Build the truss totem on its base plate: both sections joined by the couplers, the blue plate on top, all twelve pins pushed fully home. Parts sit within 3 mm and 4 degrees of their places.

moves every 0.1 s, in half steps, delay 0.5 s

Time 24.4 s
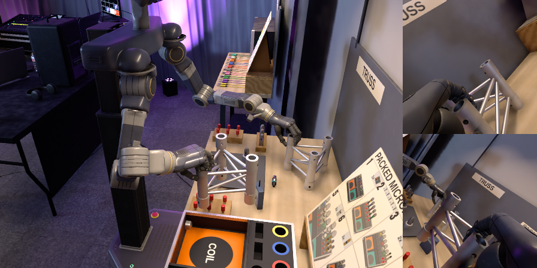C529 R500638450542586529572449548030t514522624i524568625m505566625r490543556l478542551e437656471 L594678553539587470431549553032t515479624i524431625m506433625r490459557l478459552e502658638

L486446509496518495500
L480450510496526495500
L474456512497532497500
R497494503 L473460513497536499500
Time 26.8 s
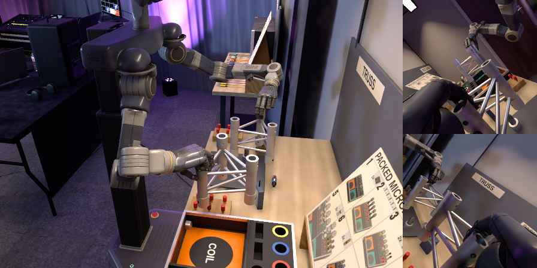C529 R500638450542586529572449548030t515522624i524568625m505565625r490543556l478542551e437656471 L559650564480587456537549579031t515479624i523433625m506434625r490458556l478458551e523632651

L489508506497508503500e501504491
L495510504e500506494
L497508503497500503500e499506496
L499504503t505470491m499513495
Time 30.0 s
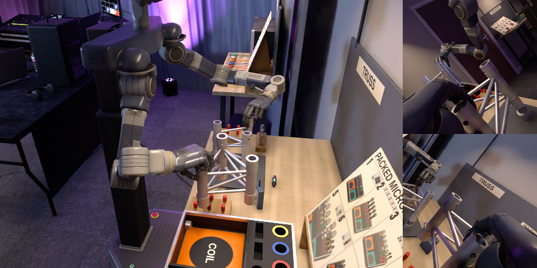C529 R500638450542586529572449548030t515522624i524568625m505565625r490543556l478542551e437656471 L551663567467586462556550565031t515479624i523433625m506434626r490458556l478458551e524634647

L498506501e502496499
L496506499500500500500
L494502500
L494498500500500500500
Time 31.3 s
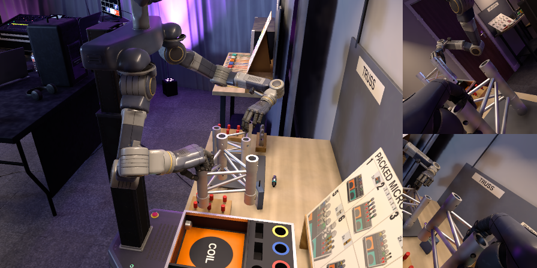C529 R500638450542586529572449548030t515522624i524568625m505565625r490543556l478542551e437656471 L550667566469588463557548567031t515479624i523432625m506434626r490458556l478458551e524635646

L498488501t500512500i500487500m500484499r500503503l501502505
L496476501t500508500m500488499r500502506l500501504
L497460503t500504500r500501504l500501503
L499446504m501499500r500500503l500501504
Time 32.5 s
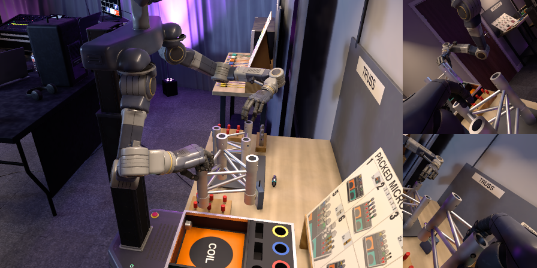C529 R500638450542586529572449548030t515522624i524568625m505565625r490543556l478542551e437656471 L551653568471588463553547570060t515491624i524416625m507416625r490460564l479461559e524630651

L518506530511464501500e470500532
L518508530509464501500e470498532
L518508530509466501500
L518510530511466503500
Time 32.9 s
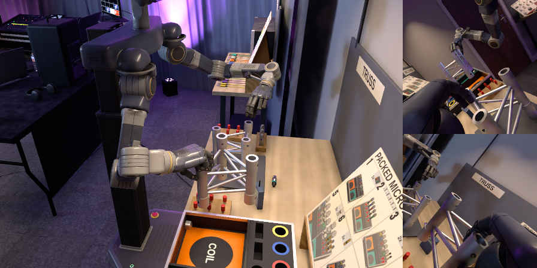C529 R500638450542586529572449548030t514522624i524568625m505566625r490543556l478542551e437656471 L555653573478591464534542584060t515491624i524416625m507416625r491460566l479461559e518632658

L517514526511466503500
L514518525511466501500
L514522523511466501500
L514522523511464503500e476498518
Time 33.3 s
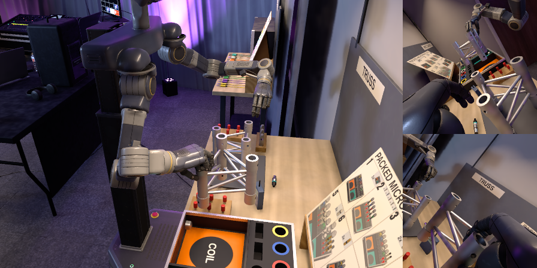C529 R500638450542586529572449548030t514522624i524568625m505566625r490543556l478542551e437656471 L560655580486593466509535593060t515491624i524416625m507416625r491460566l479461559e511632665

L513522521511464503500e479494519
L514524523511466501500e482494516
L514524523511466501500
L513524521511466503500
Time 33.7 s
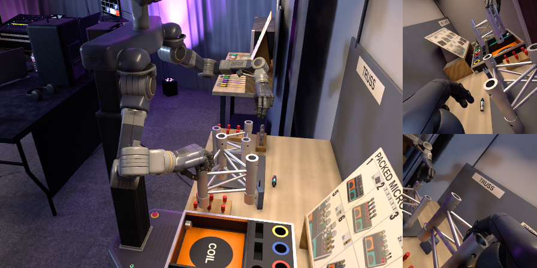C529 R500638450542586529572449548030t514522624i524568625m505566625r490543556l478542551e437656471 L564659585492596471483527595060t515491624i524416625m507416625r491460566l479461559e505633669

L510524518511466503500
L509526514511464501500
L505530509511464501500
L499534504511466503500
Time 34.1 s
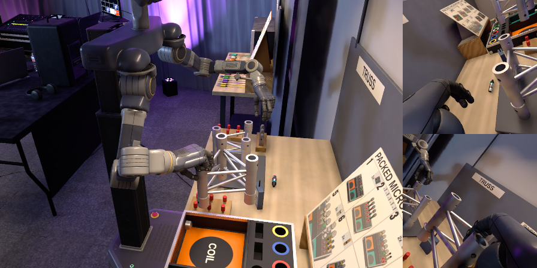C529 R500638450542586529572449548030t514522624i524568625m505566625r490543556l478542551e437656471 L568665591498598479455518588060t515491624i524416625m507416625r491460566l479461559e500632673

L498536501511466503500
L498536501511466501500
L498534501509466501500
L498532501509468501500e506520479
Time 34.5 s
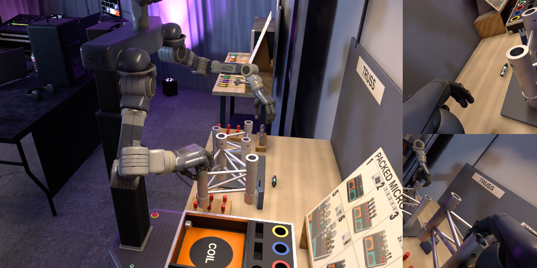C529 R500638450542586529572449548030t514522624i524568625m505566625r490543556l478542551e437656471 L571671594500599486435511576060t515491624i524416625m507416625r491460566l479461559e498632674

L500522500509476501500e509514482
L501512502504486501500e507510487
L499506503502492499500
hold
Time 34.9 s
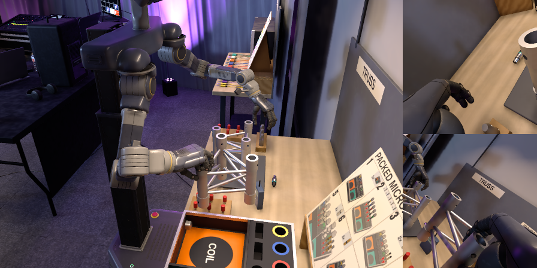C529 R500638450542586529572449548030t514522624i524568625m505566625r490543556l478542551e437656471 L571679594501600495418504557060t515491624i524416625m507416625r491460566l479461559e498637671

hold
hold
hold
hold
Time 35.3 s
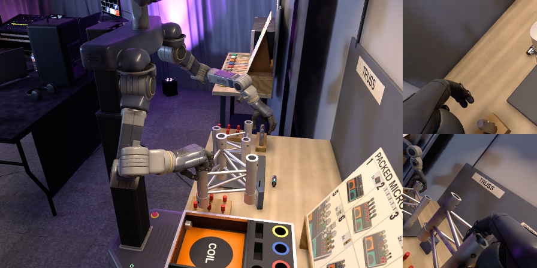C529 R500638450542586529572449548030t514522624i524568625m505566625r490543556l478542551e437656471 L571683594500600499410501544060t515491624i524416625m507416625r491460566l479461559e499639668

L499502503
hold
hold
hold
L499510503501502502500t500495500i500505500m500505500
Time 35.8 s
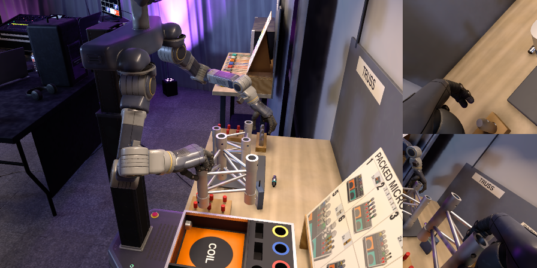C529 R500638450542586529572449548030t514522624i524568625m505566625r490543556l478542551e437656471 L571683594501600500410501543060t515491624i524416625m507416625r491460566l479461559e499639668

L499522503
Rt504530491i498488497 L497534503t500495500i500505500m500505500
L497540503t500496500i500505500m500505500
L497536503t500496500i500505500m500505500
L499526503t500496500i500505500m500505500
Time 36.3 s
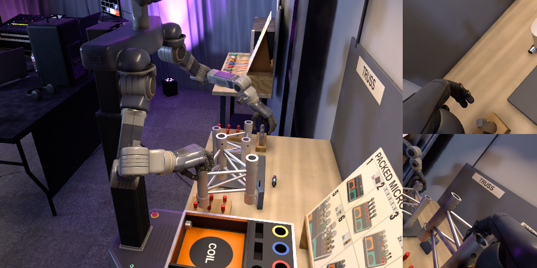C529 R500638450542586529572449548030t514522624i524568625m505566625r490543556l478542551e437656471 L571684594501600500410501543059t515490624i524416625m507416625r491460566l479461559e499640668

L499514503t500496500i500505500m500505500
Lt500496500i500505500m500505500
L498498501t500496500i500505500m500505500
Lt500496500i500506500m500505500
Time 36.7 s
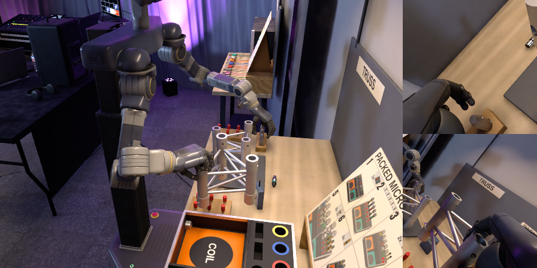C529 R500638450542586529572449548030t515522624i523568625m505565625r490543556l478542551e437656471 L571692594500600500410500544046t515484624i524423626m507423625r491460566l479461559e497643666

Lt500496500i500506500m500505500
Lt500496500i500506500m500505500
Lt500496500i500506500m500505500
Lt500496500i500506500m500505500
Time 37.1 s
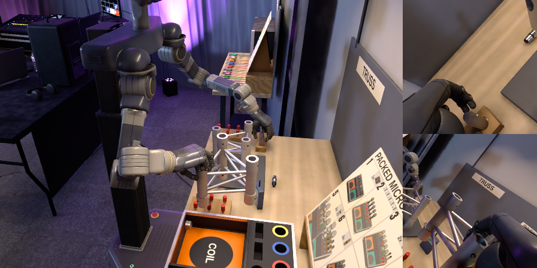C529 R500638450542586529572449548030t515522624i523568625m505565625r490543556l478542551e437656471 L571695594500600500410500544035t515480624i524429626m507429625r491460566l479461559e496644666

Lt500495500i500506500m500505500
Lt500495500i500506500m500505500
Lt500499500i500502500m500501500
Lt500493498i499504498m500503498r500500499
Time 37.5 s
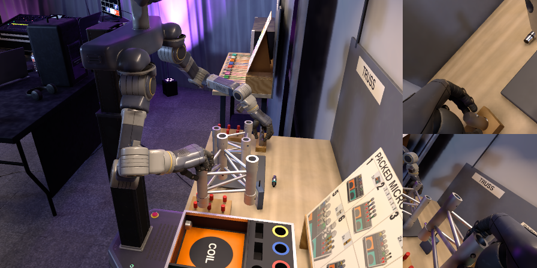C529 R500638450542586529572449548030t515522624i523568625m505565625r490543556l478542551e437656471 L571694594500600500410500544024t515475624i524437626m507435625r491460566l479461559e496644666

Lt501486496i498506497m499505497r500500497l501500498
Rt502530490 Lt501482494i498509496m499508496
Lr500500497l501499497
Li499510497m500508497r500500497
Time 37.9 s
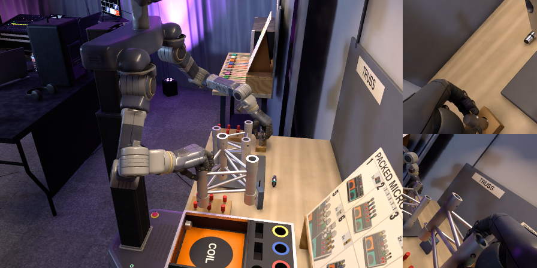C529 R500638450542586529572449548030t515522624i523568625m505565625r490543556l478542551e437656471 L571694594500600500410500544016t515472625i524442626m507440626r491460566l479461559e496643666

L499488503l500500497
L498476501r500500497l500500498
L496458499500502500500e516480510
L492440496500504500500m499509496r499500497l500499498e521470514
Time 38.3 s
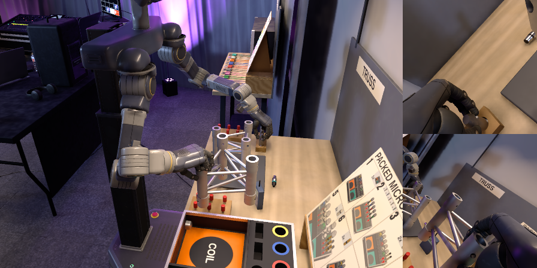C529 R500638450542586529572449548030t515522624i523568625m505565625r490543556l478542551e437656471 L571695594500600500410500544013t515470624i523442625m506440625r491460564l479461558e496644666

L488424489500510500500
L483414480500516500500
L479410473498522501500t502484495r500499498l500499498
L473408469498524501500e540452508
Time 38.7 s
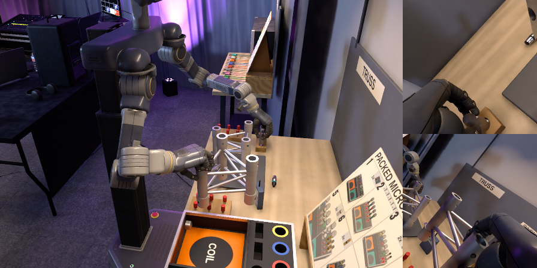C529 R500638450542586529572449548030t515522624i523568625m505565625r490543556l478542551e437656471 L571691594500600500410500544013t515470624i525443626m506440625r491460560l479461555e498642667

L470408465500526500500e545448503
L469412462500526500500r500498499l500499499e545452496
L465416456500526500500e546454488
L462420451500524500500e548456481
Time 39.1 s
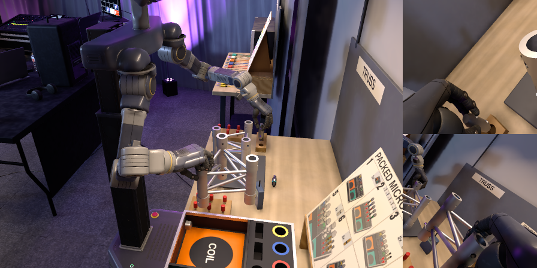C529 R500638450542586529572449548030t515522624i523568625m505565625r490543556l478542551e437656471 L568672590500600500416500554013t515470624i525443626m506441625r490460558l478459552e504634670

L459430448498524501500e547460475
L456442447498524501500e544466472
L460464452500520500500e537480470
L469484462500514500500e526490475
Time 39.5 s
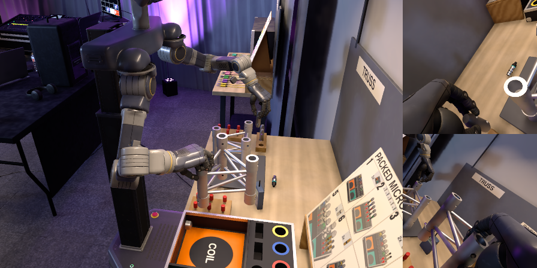C529 R500638450542586529572449548030t515522624i523568625m505565625r490543556l478542551e437656471 L562655582500600500426500568013t515470624i525443626m506441625r490458556l478458551e513623669

L481498479498508501500e512498486
L492506494
L496506501
L497500503500500500500
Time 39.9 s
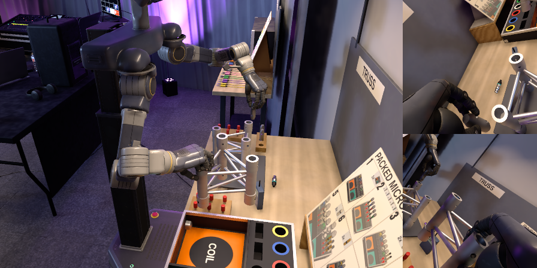C529 R500638450542586529572449548030t515522624i523568625m505565625r490543556l478542551e437656471 L553641570500600500440500580013t515470624i525443626m506441625r490458556l478458551e523616663

Lt503484495i497510496r499499500
L499498503
hold
L499502503
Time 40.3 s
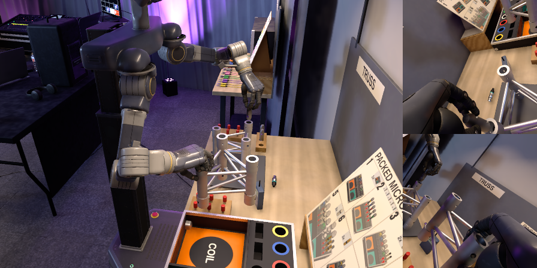C529 R500638450542586529572449548030t515522624i523568625m505565625r490543556l478542551e437656471 L550641566500600500444500583013t515470624i525443626m506441625r490458556l478458551e524616661

L498506501499498498500
L498510501
L496514501497500499500
L497518503497500499500
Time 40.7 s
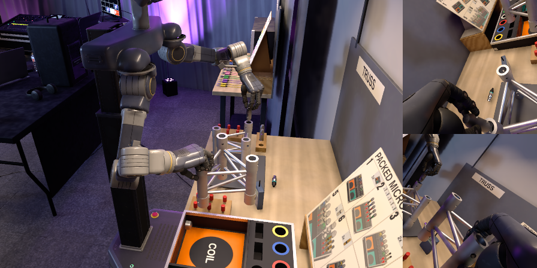C529 R500638450542586529572449548030t515522624i523568625m505565625r490543556l478542551e437656471 L550641566500600500444500583013t516470624i524443626m506441625r489457556l478458551e524616661

L497520503t501484495m500507497
L499522503
L499526503
L499526503
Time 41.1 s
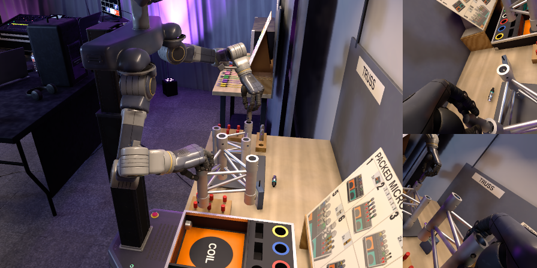C529 R500638450542586529572449548030t515522624i523568625m505565625r490543556l478542551e437656471 L550643566500600500443501583013t516470624i524443626m506441625r489457556l478458551e523617661

L499524503
L499518503
L497510503
hold
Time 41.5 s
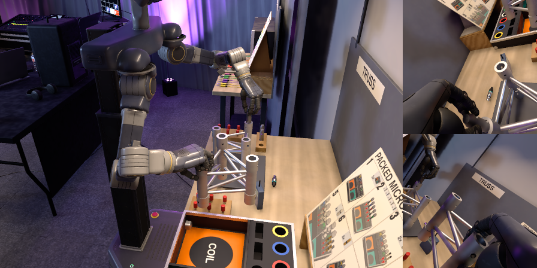C529 R500638450542586529572449548030t515522624i523568625m505565625r490543556l478542551e437656471 L550649566501600499443501582013t516470624i524443626m506441625r489457556l478458551e521621662

hold
hold
Rt501530491 L499498503t500492498i499505498m500504498
Lt500499500i500501500m500501500
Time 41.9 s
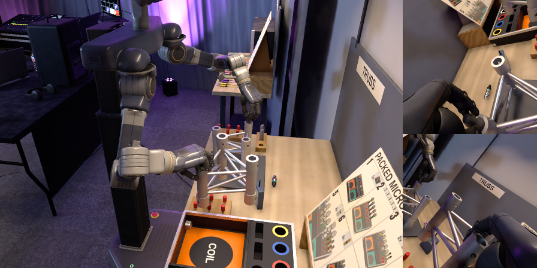C529 R500638450542586529572449548030t515522624i523568625m505565625r490543556l478542551e437656471 L550653566501600499443501582013t516470624i524443626m506441625r489457556l478458551e520624662

Lt500501500i500499500m500498500
Lt500502500i500497500m500497500
L499498503t500503500i500496500m500496500
L499496503t500508500i500488500m500491500r500501502l500501501
L497486503t500507500i500488500m500491500r500500504l501503503e506486500
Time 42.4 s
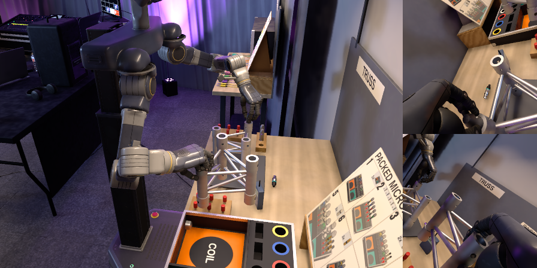C529 R500638450542586529572449548030t514522624i523568625m505566625r490543556l478542551e437656471 L550653566501600499443501582014t516471624i524443626m506441625r489457556l478458551e520624662

L497474503t500503500r500501504l500501504e510480499
Rt504530491 L500460506500498500500m501497500r500502506l501501503e513474500
L504450513500492500500i499500500l501501505
L511466528500484500500r500501504
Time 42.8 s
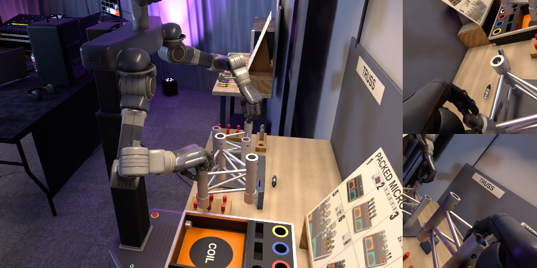C529 R500638450542586529572449548030t513522624i523568625m505566625r490543556l478542551e437656471 L550653566501600499443501582021t515474624i524439626m506437625r489457556l478458551e520624662

L519492540500476500500l500500504
L527518552500470500500r500500502l500500502
L529538558500466500500
L529548558500464500500e461526523
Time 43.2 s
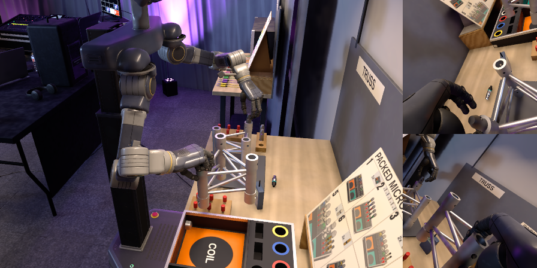C529 R500638450542586529572449548030t513522624i523568625m505566625r490543556l478542551e437656471 L550646566501600499442501582035t515479624i524428626m506429625r490459562l478460555e522618663

L528552556500462500500e462526518
L528552554500462500500e464530513
L527554552500464500500
L526556550502464499500
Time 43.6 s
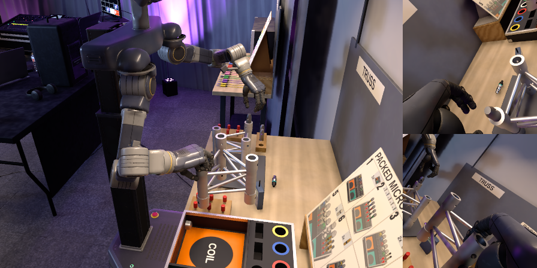C529 R500638450542586529572449548030t514521624i523568625m505566625r490543556l478542551e437656471 L556646575501600499427501569034t515478624i523429626m507429625r490460566l478461559e516621667

Rt504531490 L526556550502464499500
L524558549500464500500
L523562545500464500500e475532493
L522562543500464500500e480528490
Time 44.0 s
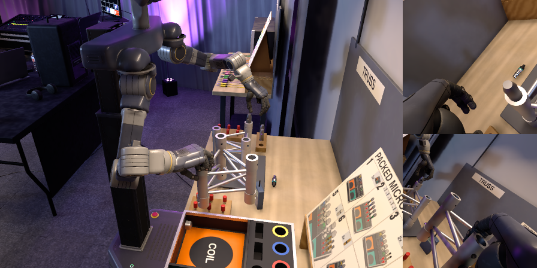C529 R500638450542586529572449548030t514521624i523568625m505565625r490543556l478542551e437656471 L562658587500600499411501546034t515478624i523429626m507429625r490460566l478461559e508628671

L521560541500464500500e483530486
L517560534500472500500e484530484
L512558524502480499500e485526486
L505552515502488499500e488520487
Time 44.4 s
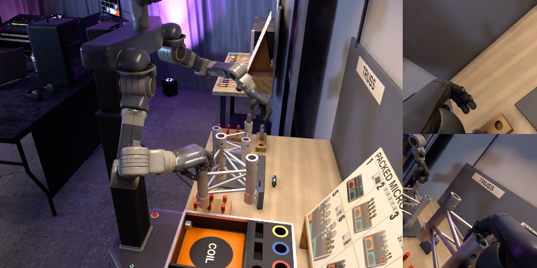C529 R500638450542586529572449548030t514522624i523568625m505565625r490543556l478542551e437656471 L568671598500600499402500520034t515478624i523429626m507429625r490460566l478461559e501635670

L500544506e489516491
L499532503e492512494
L498520501e495508497
L499510503e497504499
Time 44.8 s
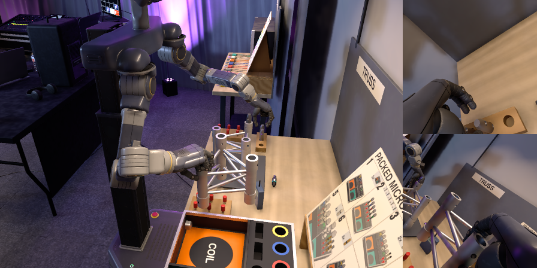C529 R500638450542586529572449548030t514522624i523568625m505565625r490543556l478542551e437656471 L573685605500600500400500496034t515478624i523429626m507429625r490460566l478461559e497642667

hold
Rt505531490
hold
Lt500496500i500506500m500504500
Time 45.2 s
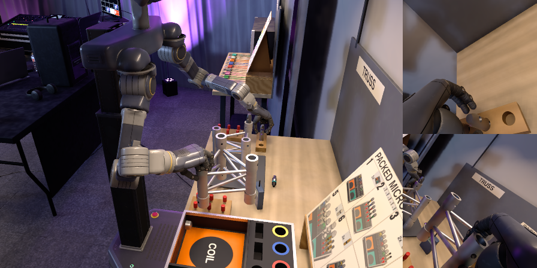C529 R500638450542586529572449548030t514522624i523568625m505565625r490543556l478542551e437656471 L574694606500600500400500493034t515478624i523429626m507429625r490460566l478461559e496644665

Lm500505500
L498498501t499496500i500507500m500505500
Lt499496500i500507499m500505500
L498498501497500499500t500496500i500506499m500505500
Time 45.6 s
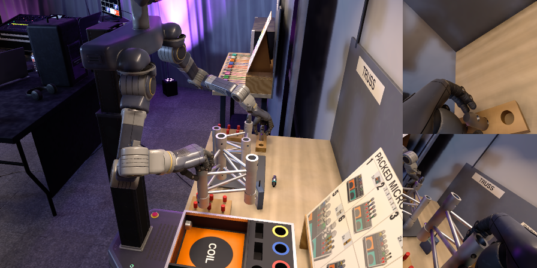C529 R500638450542586529572449548030t515521624i523568625m505565625r490543556l478542551e437656471 L574695607500600500400500493034t515478624i523429626m507429625r490460566l478461559e495645665

Lt500496500i500506500m500505500
L497498503500500500500t500496500m500505500
Lt500501500i500499500m500505500
L498500501t500496499i500503499m500502499
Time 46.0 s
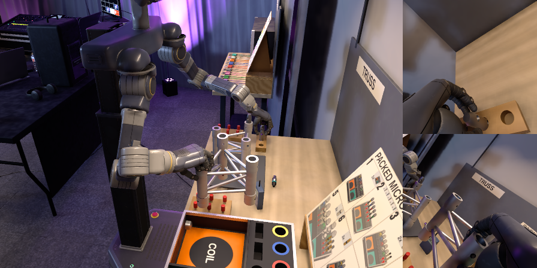C529 R500638450542586529572449548030t515521624i523568625m505565625r490543556l478542551e437656471 L574694606500600500400500493024t515474624i523436626m507434625r490460566l478461559e496645665

Lt501489497i499506498m499504498r500500498l501499498
Lt501486496i499507498m499504497r500500497
Rt502531490 Ll501500497
L499498503i499507498m500505498r500500497l501500497
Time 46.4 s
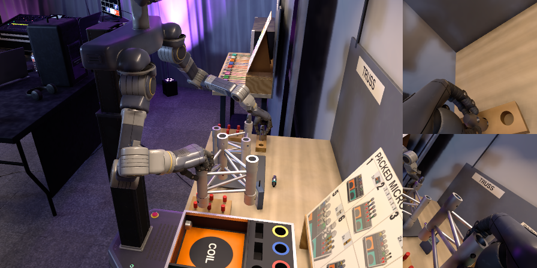C529 R500638450542586529572449548030t515521624i523568625m505565625r490543556l478542551e437656471 L574694606500600500400500493016t515471625i524441626m507439626r490460566l478461559e495645665

L497488503r500500497
L497476503m500506498l500500498
L494458500500504500500t501488497r500499497l500500498
L491444497500508500500e513476515
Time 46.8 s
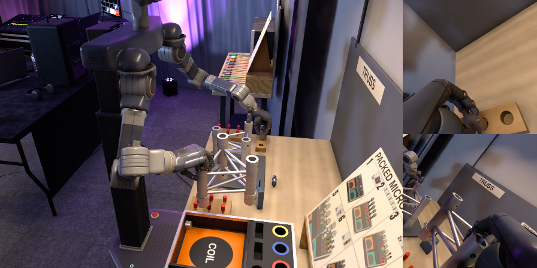C529 R500638450542586529572449548030t515521624i523568625m505565625r490543556l478542551e437656471 L574694606500600500400500493014t515470624i524442625m506440625r490460564l479460558e495645665

L481438493500514500500t502486496i498508497m500507497r500499497l500499498e511472522
L471436488500522500500t502484495i498509497r500499497l500499498e504470526
L464438484500530500500t502483495m500508497e500468527
L459440482500534500500r500499498l500499499
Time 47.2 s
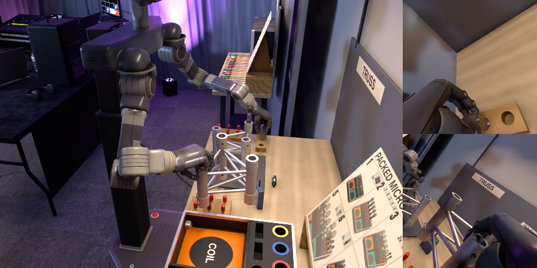C529 R500638450542586529572449548030t515521624i523568625m505565625r490543556l478542551e437656471 L573691606500600500400500493014t515470624i524442626m506440625r490460561l479460555e496643666

L456442480500536500500i498509496r500499499l500499499
L453444477500536500500
L450452474498536501500
L448458468498536501500
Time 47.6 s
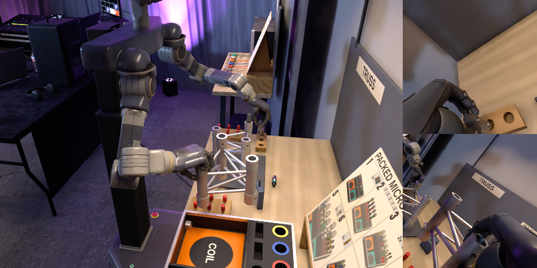C529 R500638450542586529572449548030t515522624i523568625m505565625r490543556l478542551e437656471 L569678604501600500400501507013t515470624i524442626m506440625r490458557l478459552e497637671

L446462467500536500500e510470512
L445464465501536502500
L444464463500536500500
L442464464500536500500
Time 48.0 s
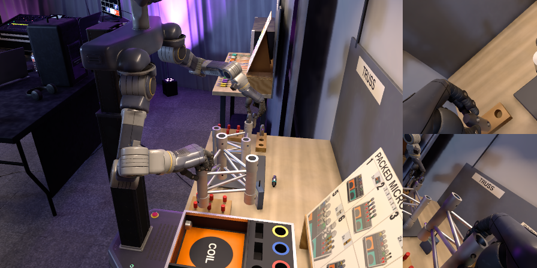C529 R500638450542586529572449548030t515521624i523568625m505565625r490543556l478542551e437656471 L559665599501600500406501533013t515470624i524442625m507440625r490458556l478458551e496630676

L443464465500536500500
L444466463498536501500
L446466460498536501500
L449468457500534500500e545474482
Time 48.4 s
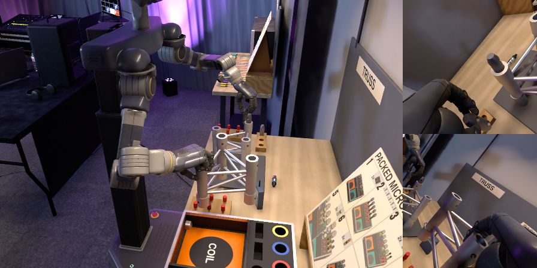C529 R500638450542586529572449548030t515521624i523568625m505565625r490543556l478542551e437656471 L547657591500600500418500558013t515470624i524442625m507440625r490458556l478458551e499625678

L453472452500534500500e554474472
L457476444500536500500e561480462
L461478441501536502500e565482454
L461476441500536500500e564482449
